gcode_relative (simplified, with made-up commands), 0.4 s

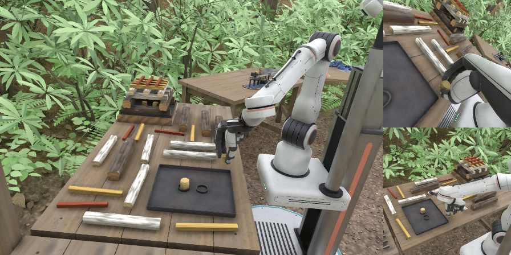R 376 144 62, 0 -1 -100, 39 -92 1, 24, tips 21 43 176, 34 87 178, 9 88 178, -14 60 80, -31 60 72. Base. Camera 493 1058 600, 2 -91 -42, -100 -5 6

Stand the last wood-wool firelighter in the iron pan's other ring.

G91 G1 X39.8 Y69.9 Z8.4 A0.0 B-0.1 C-11.0 S9.0
